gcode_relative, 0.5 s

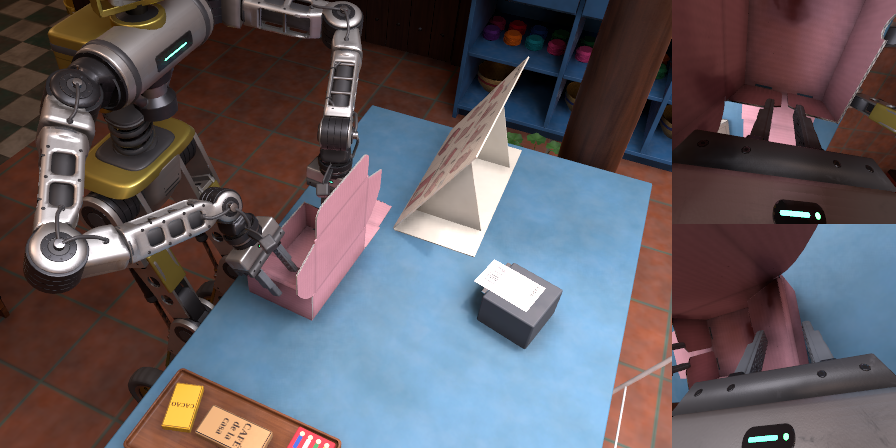R 419 -185 75, 48 13 -87, -10 -97 -20, 50. L 439 23 78, 1 -1 -100, -99 10 -1, 28. Base. Camera 826 -891 1023, -28 66 -70, 92 40 1

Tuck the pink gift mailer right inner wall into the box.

T1 G91 G1 X8.7 Y-1.2 Z-26.7 A-11.7 B1.2 C-0.3 S24.4
T2 G91 G1 X-0.2 Y0.1 Z-0.3 A0.0 B0.0 C0.0 S29.2
